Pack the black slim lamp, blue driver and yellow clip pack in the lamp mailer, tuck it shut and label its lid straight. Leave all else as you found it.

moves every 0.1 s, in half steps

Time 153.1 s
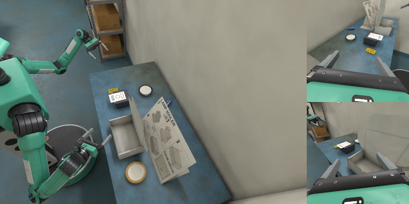C553 R449705345542525587590480462110e368763280 L417709511572540444433519428110e317750514

R498498500 L498498500
R498496500 L498496500
R498490500e502490500 L498490500e500490500
R498480500e500482500 L498480500e500482500
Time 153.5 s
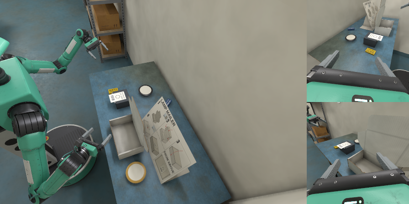C553 R449704345542525587590481462110e368763280 L417707511572540443433519428110e317750514

R496472500e500472500 L496472500e500472498
R496464498e500464500 L496464500e500466498
R498456498e502458498 L498456500e502458500
R498450500e508456497 L498450498e504454502
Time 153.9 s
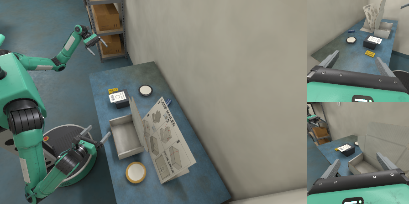C553 R449695345542525587590481462110e368755280 L417699511572540443433519428110e318742514

R498448500e508456495 L498450498e504454502
R498452500e506456496 L498452500e502456502
R498456500e502458500 L498456500e502458500
R498458500e500460502 L496458500e500460500
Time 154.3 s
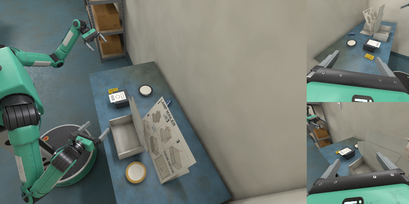C553 R449685345542525587590480462110e369745279 L417689511572540443433519428110e318732514

R498458500e500460500 L496458500e500460500
R496456500e502458498 L498456500e502458500
R496458500e500460500 L498458500e502460500
R498458498e500460500 L498458500e500460500
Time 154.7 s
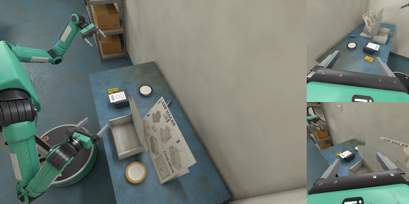C553 R449676345542525587590481462110e369736279 L417679511572540443433519428110e318723514

R498460500e500460500 L498460500e500460500
R498458500e502458498 L498456500e502458500
R498458500e500460500 L496458500e500460500
R498458500e502460500 L496458500e500460500
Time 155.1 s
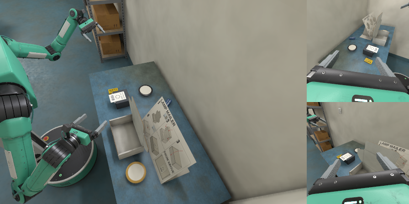C553 R449668345542525587590480462110e369727279 L417671511572540443433519428110e318714514

R496460500e500460500 L498460500e500460500
R496458500e500460500 L498458500e502460500
R498456498e502460500 L498458500e502460500
R498458498e502460500 L498458500e500460500
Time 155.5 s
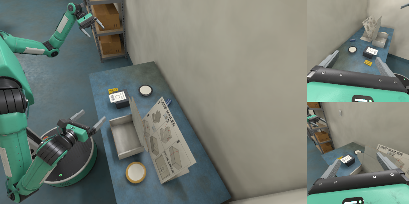C553 R449658345542525587590480462110e369718279 L417661511572540443433519428110e318705514

R498460500e500460500 L498458500e500460500
R496458500e500458500 L496458500e500460500
R496456500e500458500 L496458500e500460500
R496458500e502458500 L496458498e500460500
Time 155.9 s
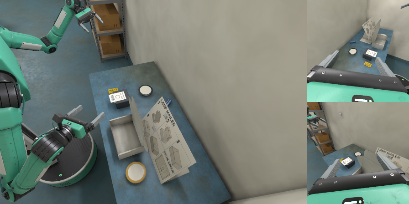C553 R449649345542525587590480462110e369709279 L417652511572540443433519428110e318696514

R498460500e502460500 L498458498e502460500
R498460500e502460500 L498460500e502460500
R498462500e498462502 L498462500e500462498
R496468500e492464505 L496468500e496466496
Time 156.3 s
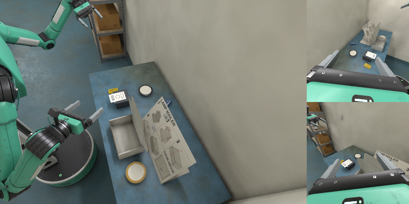C553 R449640345542525587590480462110e369700279 L417644511572540443433519428110e318687514

R496478498e492474505 L496478500e496474496
R496488500e498486502 L496488500
R498494500
hold
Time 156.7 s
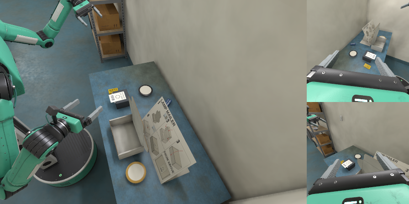C553 R449639345542525587590481462110e367696280 L417642511572540443433519428110e317684514

hold
hold
hold
B501498498
B505492493
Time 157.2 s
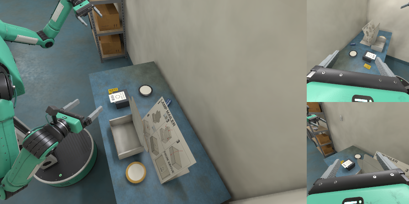C553 R449638344543525587590480461110e368696280 L417642511572540443433519428110e318684513

B511482485
B517471477
B522462470
B525456465
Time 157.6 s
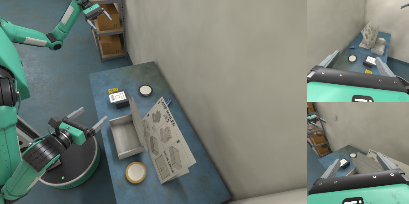C553 R458638330548525584587480455110e373696271 L438642498568540439428519433110e339683507

B528450460
B530446457
B531445456
B531445456
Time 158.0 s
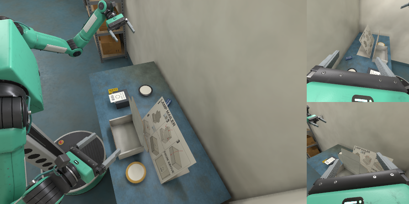C553 R473638304557525578582480446110e382696252 L472642473561540431421519441110e379683492

B529448457
B526453461
L492496502 B523459467
B519467474
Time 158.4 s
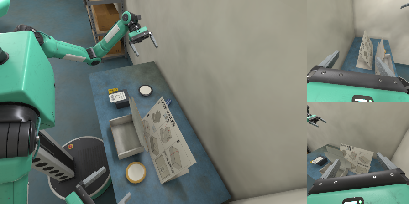C553 R486639270567525570574481435110e388696235 L508642438550541424414519453110e414684473

B514476481
B508487489
hold
hold
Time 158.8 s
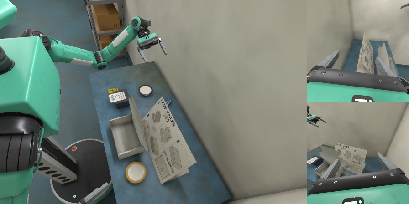C553 R489639261570525567571481433110e390696229 L518642427547541422412519456110e424684466

hold
hold
hold
hold
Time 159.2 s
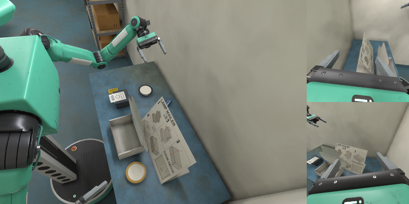C553 R488638262570525567571480433110e390696229 L517642428548540422412519456110e424683466

hold
hold
hold
hold
